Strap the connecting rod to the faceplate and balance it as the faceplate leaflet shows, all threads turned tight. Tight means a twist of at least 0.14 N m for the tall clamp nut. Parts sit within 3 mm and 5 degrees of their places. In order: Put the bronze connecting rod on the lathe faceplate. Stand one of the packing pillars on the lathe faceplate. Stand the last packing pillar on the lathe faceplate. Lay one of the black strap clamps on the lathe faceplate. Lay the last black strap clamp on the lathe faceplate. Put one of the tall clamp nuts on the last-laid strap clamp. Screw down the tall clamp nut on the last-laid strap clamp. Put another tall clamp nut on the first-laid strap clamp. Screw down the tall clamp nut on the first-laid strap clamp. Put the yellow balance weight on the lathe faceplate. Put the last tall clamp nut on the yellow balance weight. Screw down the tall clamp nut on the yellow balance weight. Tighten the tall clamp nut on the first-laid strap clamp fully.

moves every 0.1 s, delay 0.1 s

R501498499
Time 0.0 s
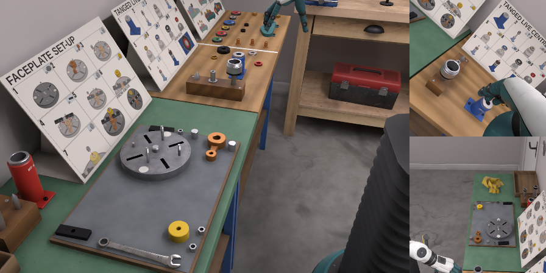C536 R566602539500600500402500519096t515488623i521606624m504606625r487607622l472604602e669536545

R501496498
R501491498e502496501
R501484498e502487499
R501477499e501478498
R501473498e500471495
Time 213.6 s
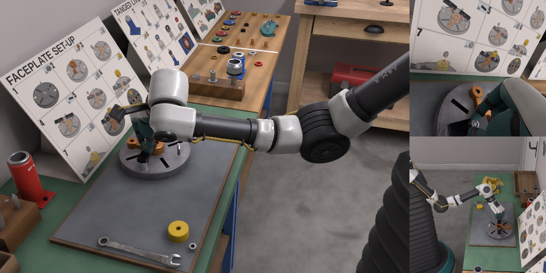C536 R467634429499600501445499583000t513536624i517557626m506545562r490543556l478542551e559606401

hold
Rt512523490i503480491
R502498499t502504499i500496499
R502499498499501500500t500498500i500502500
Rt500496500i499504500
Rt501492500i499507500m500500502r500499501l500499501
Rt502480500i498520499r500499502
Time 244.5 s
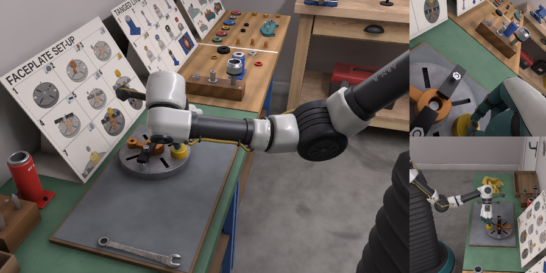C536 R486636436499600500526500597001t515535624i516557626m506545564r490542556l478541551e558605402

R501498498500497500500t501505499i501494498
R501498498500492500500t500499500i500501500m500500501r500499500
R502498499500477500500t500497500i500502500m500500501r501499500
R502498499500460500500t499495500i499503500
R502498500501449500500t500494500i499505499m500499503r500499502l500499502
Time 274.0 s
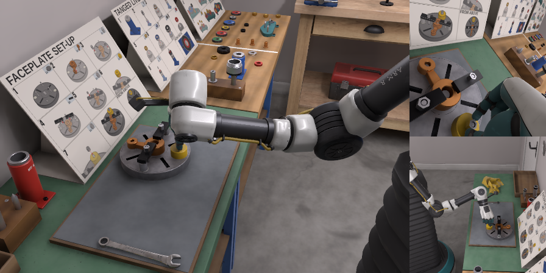C536 R486636437501600500474500597006t516532625i516561625m507545562r490543556l478542551e570609409

R501499499500438500500t500498500m500500502r500499501l500499501
R501498498499437500500t500498500i500501500m500497504r500499502l500500503
R501498498499439500500m500500505r500498506l500499503
R501498497499444500500i500502500m500498505r500499504l501497504
R500498498499450500500m499500507r500499507l501498505
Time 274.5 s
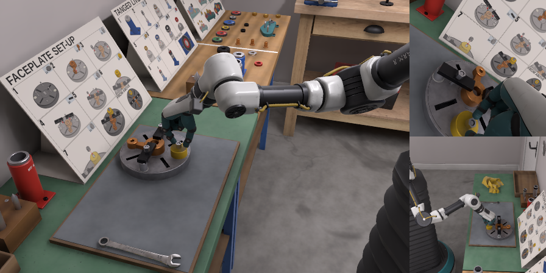C536 R486637437501600501404500529008t515530624i516563625m507543566r490542558l478541553e589598439

R500498499498454500500r500499505
R499498500498457500500m500501504r500499503
R499499500499458500500r500500502l500500502
R499498499499459500500m500501502
R500498499499458500500
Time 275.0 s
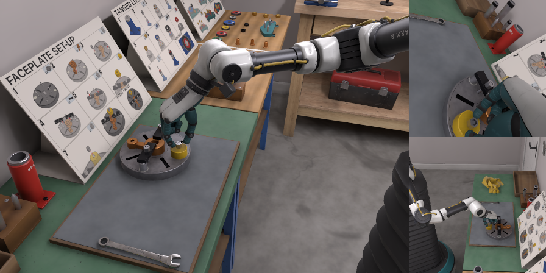C536 R486637437501600501414501449009t515530624i515565625m507543573r490540566l479539559e584583451

R500498499499456500500
R500499499500452500500
R500499498500448500500
R500498497500455500500
R501498497499472500500
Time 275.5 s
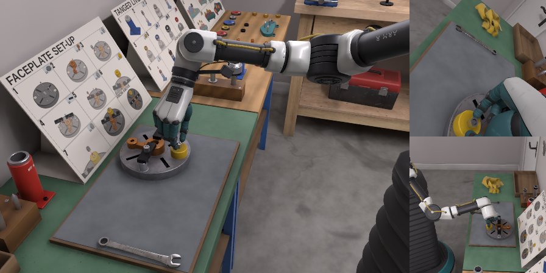C536 R486637437500600501464501407010t515530624i515565625m506544574r490541566l478539560e568586441

hold
hold
hold
hold
hold
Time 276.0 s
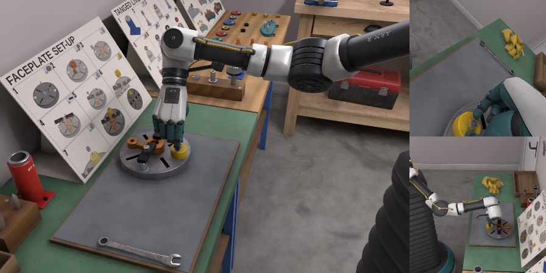C536 R486637437500600499488499401010t515530624i515565625m506544574r490541566l478539560e560585435

R501499498501501499500t500504500i500496500
R501499498
R501499498501503500500t500504500i500496500
R501498498500507500500t500504500i500496500
R502498499500514500500i500496500
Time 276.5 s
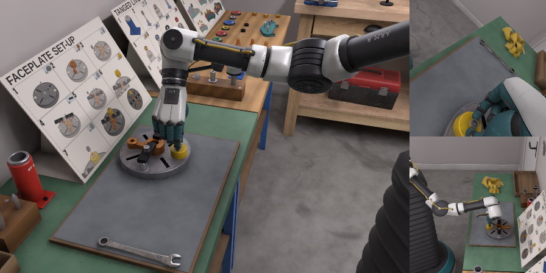C536 R485637437500600500486501401004t515533624i516561625m506544574r490541566l478539560e561586435

R502498500500522500500t500499500i501496500
R502499500501534501500t501503499i501497499
R502499500501544501500t501509497i501491497m500500497r500500498l500500498
R502498500500547501500t502514496i502486495r500500497l501500497
R502498499500545501500i502486495m500500497
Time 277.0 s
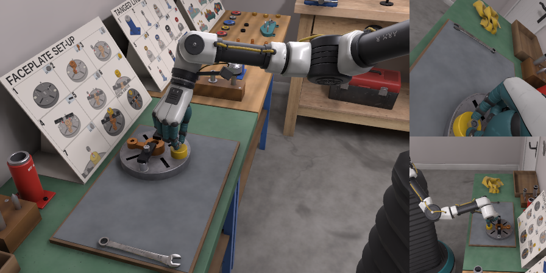C536 R486637437501600501440502420001t515535624i516559626m506544573r490541565l478539559e578585447

R501498499500543501500i503485494m500500497r500500497l501501497
R501498498500542501500i502485495m500500497r500500497
R501498499500542501500i502486495m500500497l501500498
R501498499500543501500m500500497r500500497l500500498
R501498499500547501500
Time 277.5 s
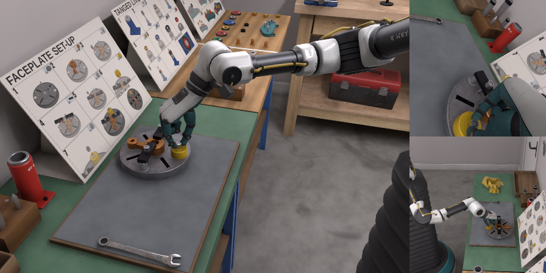C536 R486637437501600500405501470001t515536624i516559626m506544569r490540561l479540555e588585450

R501498499501552500500i502485495m500500497r500500497l500500498
R501498499501556500500
R501498499501558500500t501512496i502486495m500500497r500501498l500501498
R501498499501559500500i503485494m500500497
R501498499501559499500
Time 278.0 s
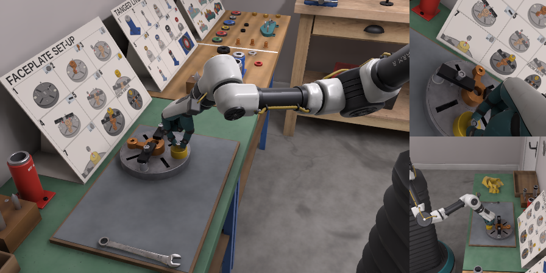C536 R486637437500600499414500551001t515536624i516559626m506544565r491541558l479540552e587604432

R501498498501560499500i502486495m500501499r499501499l500501499
R501498498502556499500
R501497498502538499500
Rr500501499
hold
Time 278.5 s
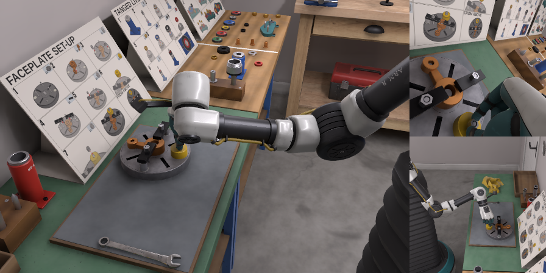C536 R486637436500600500484500599001t515536624i516559625m506545563r490542556l478541551e568609407

hold
hold
R501497499500496500500t501509497i502489496
R501496499500488500500t500503499i501496499
R502495500500471500500t500499500i500501500
